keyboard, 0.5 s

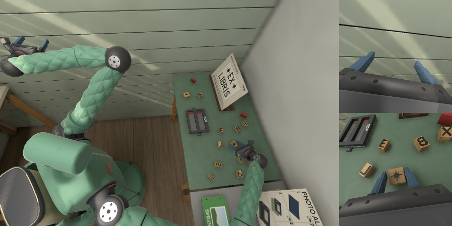R 492 1057 316, -29 67 68, 92 0 39, 48. L -703 602 740, 3 7 100, 99 10 -4, 110. Base. Camera 1947, 3 89 46, 100 -4 0

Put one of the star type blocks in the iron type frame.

R> a1 r14 w1 x17 L> d1
